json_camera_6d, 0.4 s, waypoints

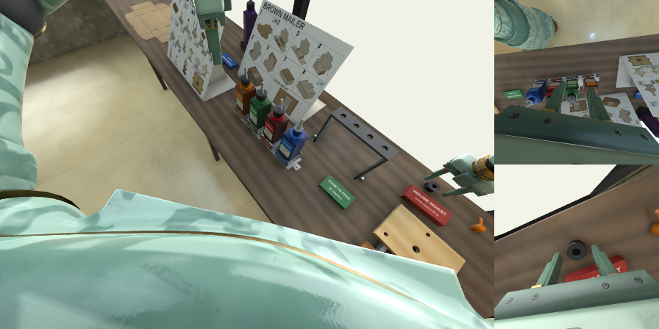R 650 70 560, 0 44 90, 46 80 -39, 56. L -76 -264 387, 0 43 90, -28 -87 41, 40. Base. Camera 567, 0 -43 -90
{"right": {"position": [0.650, 0.070, 0.560], "rotation": [0.887, -0.415, 0.204, 0.463, 0.796, -0.389], "gripper": 0.056}, "left": {"position": [-0.076, -0.264, 0.387], "rotation": [-0.960, 0.256, -0.117, -0.282, -0.866, 0.414], "gripper": 0.040}, "base": [0.000, 0.000, 0.000]}

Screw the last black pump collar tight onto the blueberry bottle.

{"right": {"position": [0.651, 0.079, 0.579], "rotation": [0.887, -0.416, 0.202, 0.462, 0.796, -0.390], "gripper": 0.056}, "left": {"position": [-0.076, -0.264, 0.387], "rotation": [-0.959, 0.256, -0.117, -0.282, -0.865, 0.414], "gripper": 0.040}, "base": [0.000, 0.000, 0.000]}
